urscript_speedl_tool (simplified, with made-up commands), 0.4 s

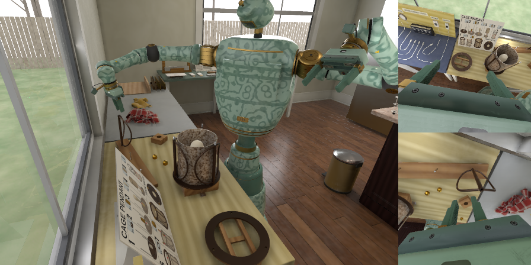R -410 429 1114, 15 98 15, -72 0 70, 31. L 370 166 665, -66 68 -33, -36 10 93, 110. Base. Camera 698, 1 45 89, 100 -2 0

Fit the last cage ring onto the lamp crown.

right: speedl(in_tool([0.036, 0.114, 0.057, 0.10, 0.01, 0.48]), a=5)
right: rq_move(184)
left: speedl(in_tool([0.000, 0.000, 0.000, 0.00, 0.00, 0.00]), a=5)
left: rq_move(0)
set_base([0.000, 0.000, 0.000])
